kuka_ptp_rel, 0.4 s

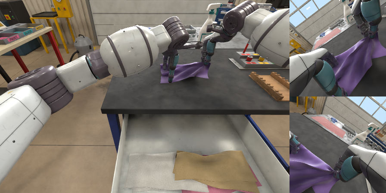R joints 119 49 -72 83 63 -71 36, 936 -323 918, 0 1 -100, 100 -2 0, 0, tips 21 44 154, 29 64 155, 6 64 155. L joints 115 13 -72 84 42 -87 64, 883 -125 880, 3 -1 -100, -100 2 -3, 95, tips 22 5 153, 30 -111 155, 6 -111 154. Torso joints 276. Base. Head 0 40. Camera 264 0 1234, 77 0 -64, 0 -100 0

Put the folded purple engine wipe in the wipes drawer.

R: PTP_REL {A1 -0.02, A2 -0.08, A3 -0.02, A4 -0.16, A5 0.01, A6 0.04, A7 -0.08}
L: PTP_REL {A1 -0.21, A2 0.24, A3 0.04, A4 0.85, A5 -0.10, A6 -0.43, A7 0.39}
L: GRIP(64.8)
L: SET_thumb({thumb_x 0.3, thumb_y -6.7, thumb_z 0.1})
L: SET_index({index_x 0.0, index_y 3.9, index_z 0.0})
L: SET_middle({middle_x -0.2, middle_y 2.7, middle_z 0.0})
